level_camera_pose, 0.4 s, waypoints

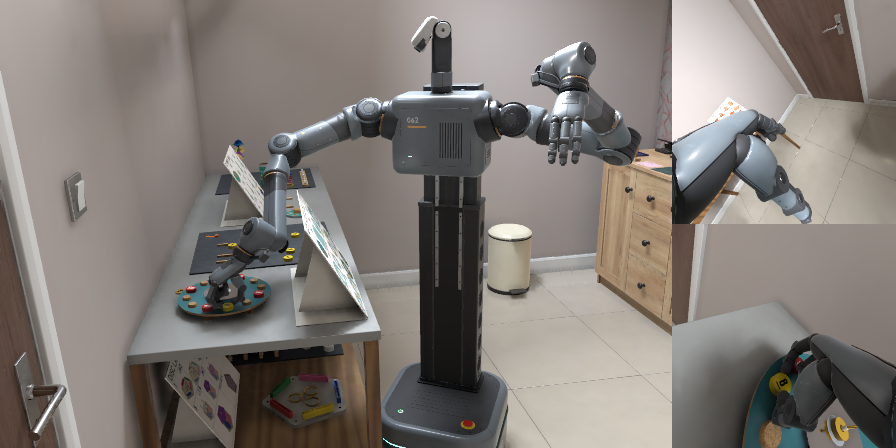R -339 704 1526, -2 100 -1, -94 -2 -34, 13, tips 16 26 107, 26 65 109, 6 44 64, -14 43 57. L 487 284 1341, 0 100 0, 40 0 92, 96, tips 17 13 122, 29 -106 123, 6 -107 125, -18 -107 121. Base. Camera 736, -2 30 95, 100 5 0
R415676631498600499406498466013t500500500i500500500m500500500r500500500 L622571585500600500540500592096t500500500i500500500m500500500r500500500 B500500500

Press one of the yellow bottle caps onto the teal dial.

R415676632499600500406500466014t500499500i500501500 L620571584500600500540500592096
